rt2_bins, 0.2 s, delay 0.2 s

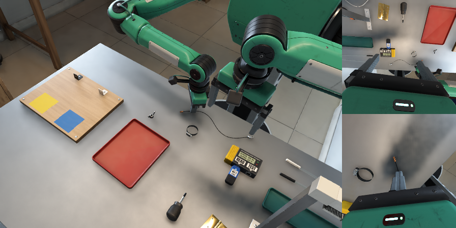R 411 -62 12, 0 1 -100, -68 -73 0, 0. L 567 129 291, 0 0 -100, 0 -100 0, 110. Base. Camera 964 237 750, -50 -37 -78, -66 75 7

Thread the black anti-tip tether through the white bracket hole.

0 129 128 127 128 128 128 255 128 128 128 128 128 128 0 128 128 128
